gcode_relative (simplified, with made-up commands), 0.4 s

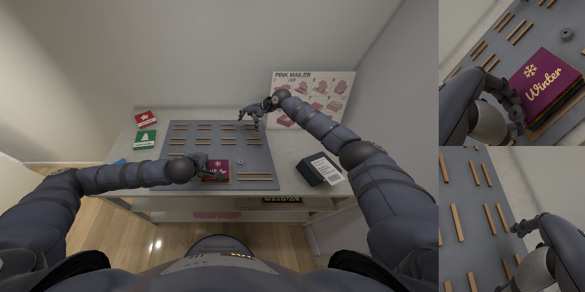R 679 -151 90, 1 1 -100, 71 70 2, 96, tips 15 -9 124, 24 102 126, 6 102 125, -10 40 66, -21 39 59. L 412 67 74, 0 1 -100, -98 21 0, 19, tips 16 -29 124, 24 -63 125, 6 -63 125, -10 -41 61, -21 -40 55. Base. Head 0 52. Camera 125 0 615, 61 0 -79, 0 -100 0

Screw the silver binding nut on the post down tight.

T2 G91 G1 X-0.5 Y0.3 Z-0.2 A0.0 B0.5 C-42.7 S3.9
T2 M100 (thumb) -0.4 -2.7 0.0
T2 M100 (index) -0.5 1.0 0.2
T2 M100 (middle) 0.0 1.3 0.1
T2 M100 (ring) 0.1 -0.9 -2.6
T2 M100 (little) -0.5 -1.3 -2.6
